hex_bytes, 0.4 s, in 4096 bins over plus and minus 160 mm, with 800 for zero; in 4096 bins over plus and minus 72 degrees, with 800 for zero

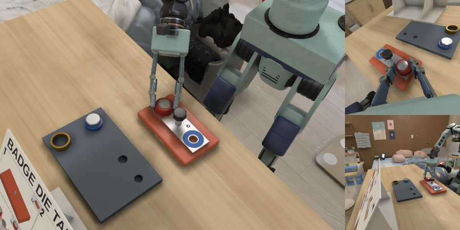R 34 690 592, -5 65 -76, -100 0 7, 45. Camera 751, 6 78 62, 100 -8 0

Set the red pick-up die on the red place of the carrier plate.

7F57FF80C8028058049A2
